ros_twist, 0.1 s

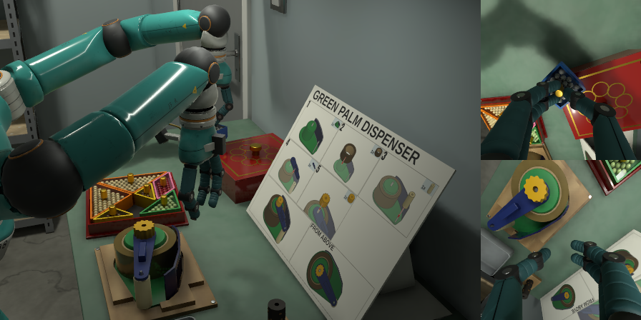R 540 -181 132, -1 -1 -100, 46 89 -1, 30, tips 0 -24 145, 12 23 147, -12 23 147. L 575 238 126, -7 1 -100, 100 -4 -7, 3, tips 0 11 145, 12 -8 147, -12 -8 147. Base. Camera 535 -1021 603, 8 90 -42, 100 -9 -1

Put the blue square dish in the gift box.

right_twist: {linear: {x: 0.000, y: 0.000, z: 0.000}, angular: {x: 0.00, y: 0.00, z: 0.00}}
right_gripper: {position: 0.031}
right_thumb: {thumb_x: 0.000, thumb_y: 0.000, thumb_z: 0.000}
right_index: {index_x: 0.000, index_y: 0.000, index_z: 0.000}
right_middle: {middle_x: 0.000, middle_y: 0.000, middle_z: 0.000}
left_twist: {linear: {x: -0.142, y: -0.196, z: 0.000}, angular: {x: 0.03, y: 0.01, z: 0.12}}
left_gripper: {position: 0.000}
left_thumb: {thumb_x: 0.000, thumb_y: 0.000, thumb_z: 0.000}
left_index: {index_x: 0.000, index_y: 0.000, index_z: 0.000}
left_middle: {middle_x: 0.000, middle_y: 0.000, middle_z: 0.000}
cmd_vel: {linear: {x: 0.000, y: 0.000}, angular: {z: 0.00}}
